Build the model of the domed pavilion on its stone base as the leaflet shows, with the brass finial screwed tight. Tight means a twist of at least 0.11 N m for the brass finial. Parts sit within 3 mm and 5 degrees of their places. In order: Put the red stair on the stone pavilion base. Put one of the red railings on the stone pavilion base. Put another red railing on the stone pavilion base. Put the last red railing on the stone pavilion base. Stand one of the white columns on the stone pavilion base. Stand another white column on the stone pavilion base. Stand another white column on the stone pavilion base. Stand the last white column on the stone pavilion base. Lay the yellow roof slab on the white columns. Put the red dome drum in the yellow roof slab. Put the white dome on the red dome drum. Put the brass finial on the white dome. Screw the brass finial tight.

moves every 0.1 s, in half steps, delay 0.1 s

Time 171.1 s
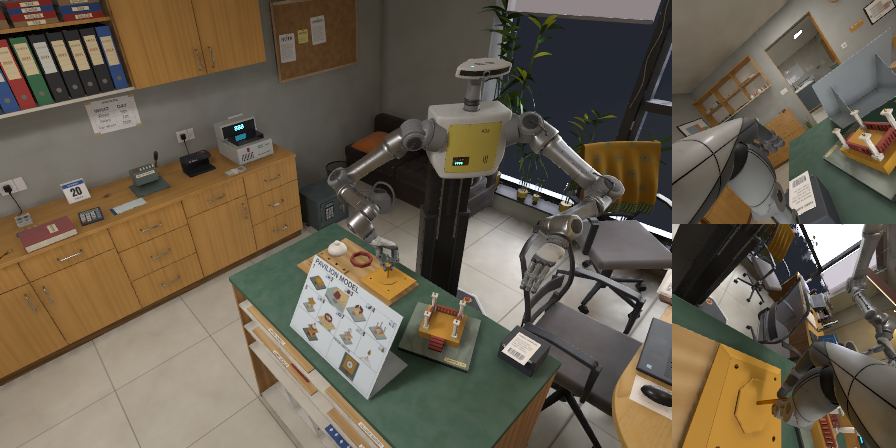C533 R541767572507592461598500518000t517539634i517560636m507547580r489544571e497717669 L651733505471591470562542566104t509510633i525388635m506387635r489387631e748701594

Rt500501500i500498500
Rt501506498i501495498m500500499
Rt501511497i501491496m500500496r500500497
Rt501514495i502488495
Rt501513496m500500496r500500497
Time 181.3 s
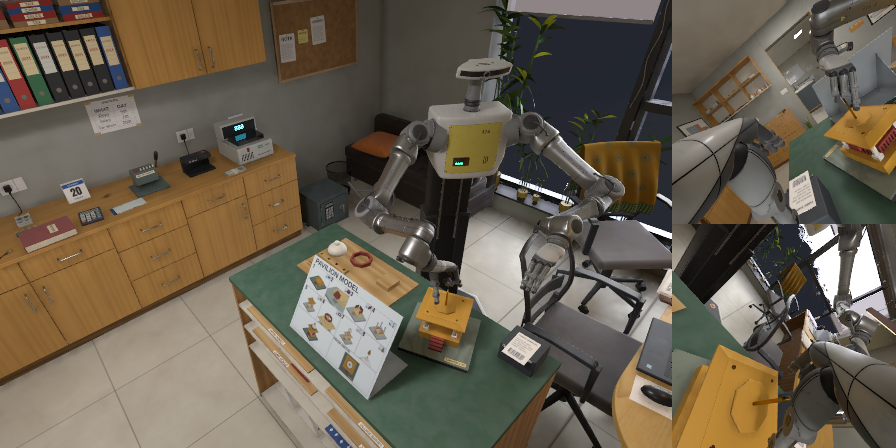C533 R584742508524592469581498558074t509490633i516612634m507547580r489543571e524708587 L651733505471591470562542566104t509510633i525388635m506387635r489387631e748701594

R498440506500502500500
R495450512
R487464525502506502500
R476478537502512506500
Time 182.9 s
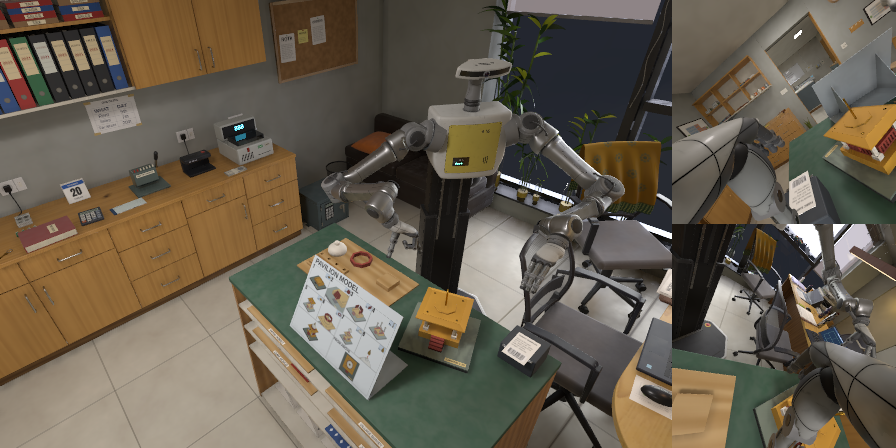C533 R551734556497599486599505514074t509490633i516612634m507547580r489543571e490702632 L651733505471591470562542566104t509510633i525388635m506387635r489387631e748701594

R440524589508524498500e481492615
R440524589506524498500e490496619
R442528587504524500500e500500620
R444530587502524500500
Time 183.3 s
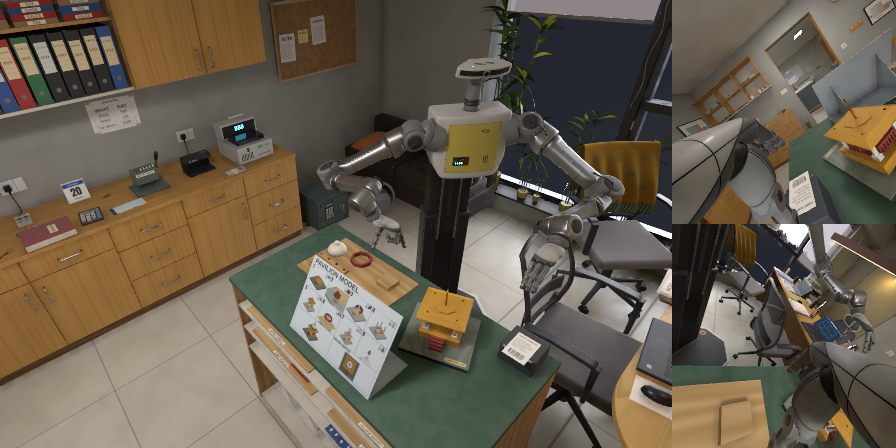C533 R539739574498600492600501496074t509490633i516612634m507547580r489543571e486700657 L651733505471591470562542566104t509510633i525388635m506387635r489387631e748701594

R444530585502522500500
R444534583504522498500
R448540579506522498500
R451546572506520500500
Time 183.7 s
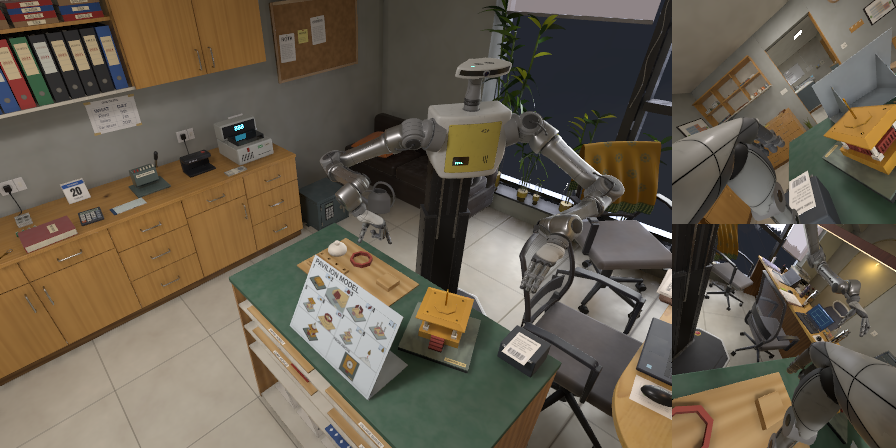C533 R527746591499600494598500480074t509490633i516612634m507547580r489543571e489700682 L651733505471591470562542566104t509510633i525388635m506387635r489387631e748701594

R457554564506518500500
R463560556506516500500
R472570543506512500500
R479576531504508500500
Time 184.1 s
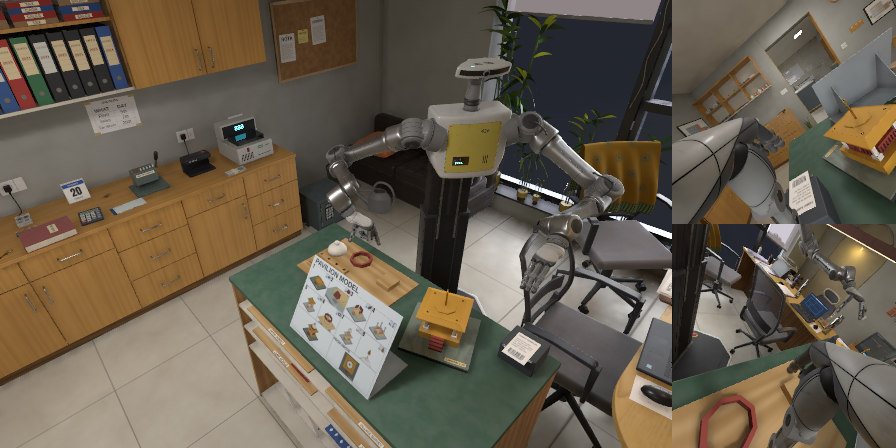C533 R518757605500600497594499467074t509490633i516612634m507547580r489543571e496701698 L651733505471591470562542566104t509510633i525388635m506387635r489387631e748701594

R489574519504504500500
R495568512
R500552506500502502500
R502534504
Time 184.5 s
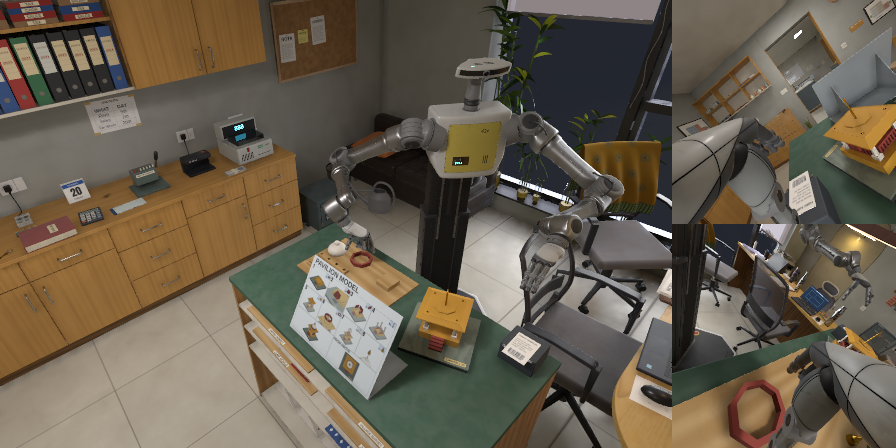C533 R514772609501600500593500463074t509490633i516612634m507547580r489543571e500706700 L651733505471591470562542566104t509510633i525388635m506387635r489387631e748701594

R502516504
hold
R502498502
hold
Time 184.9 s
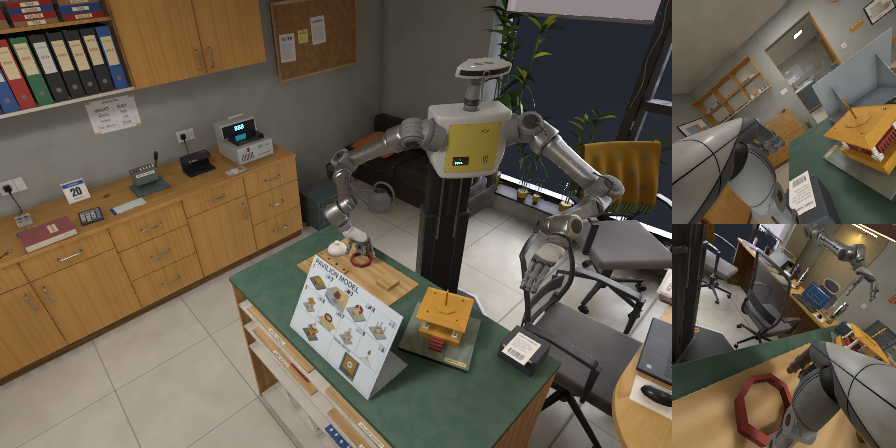C533 R514777610500600500593500462074t509490633i516612634m507547580r489543571e501708700 L651733505471591470562542566104t509510633i525388635m506387635r489387631e748701594

hold
R502506502
R502516502e506516494
R502524502e508520492
R502526502e508518492
